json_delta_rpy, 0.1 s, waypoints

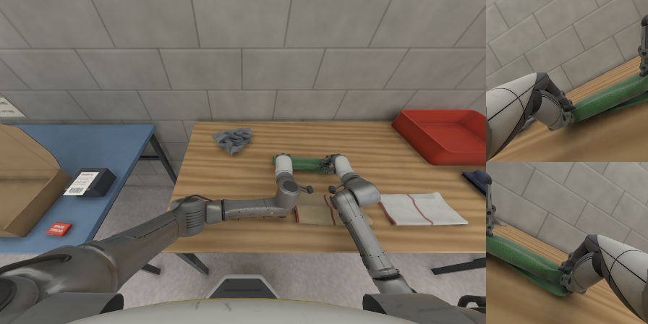R 628 -381 39, 61 13 -78, 79 -7 61, 3, tips 16 37 134, 27 55 136, 10 57 139, -11 53 132. L 629 -194 41, 61 -14 -78, -79 -5 -61, 4, tips 16 -36 135, 26 -54 136, 10 -58 138, -11 -53 132. Base. Head 0 49. Camera 132 -2 623, 66 0 -75, 0 -100 0

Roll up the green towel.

{"right": {"position": {"x": -0.3, "y": 1.2, "z": -0.4}, "rotation": {"roll": -0.2, "pitch": 0.2, "yaw": 0.3}, "grip": 0.00, "thumb": {"thumb_x": 0.0, "thumb_y": 6.5, "thumb_z": -3.0}, "index": {"index_x": -1.9, "index_y": 4.8, "index_z": -0.9}, "middle": {"middle_x": -3.2, "middle_y": 4.0, "middle_z": -3.5}, "ring": {"ring_x": 0.0, "ring_y": 14.1, "ring_z": 0.9}}, "left": {"position": {"x": -1.2, "y": -0.8, "z": -1.3}, "rotation": {"roll": 0.1, "pitch": 0.6, "yaw": 0.0}, "grip": 0.00, "thumb": {"thumb_x": 0.5, "thumb_y": -7.9, "thumb_z": -3.5}, "index": {"index_x": -1.2, "index_y": -4.6, "index_z": -1.0}, "middle": {"middle_x": -3.2, "middle_y": -4.1, "middle_z": -3.0}, "ring": {"ring_x": 0.0, "ring_y": -14.2, "ring_z": 0.9}}, "head": {"pan": -0.9, "tilt": -0.3}}
